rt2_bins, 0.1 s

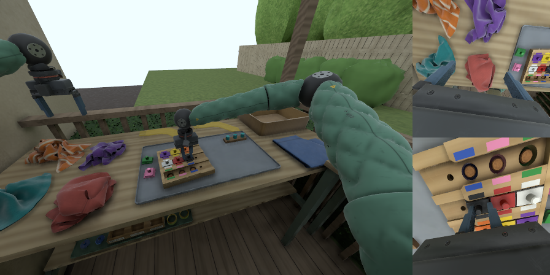R 709 -4 856, 0 0 -100, -23 97 0, 27. L 739 451 1107, 0 0 -100, 0 -100 0, 110. Camera 146 -12 1314, 84 -14 -53, -16 -99 0

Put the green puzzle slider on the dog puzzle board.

0 128 127 128 128 128 128 192 128 128 128 128 128 128 0
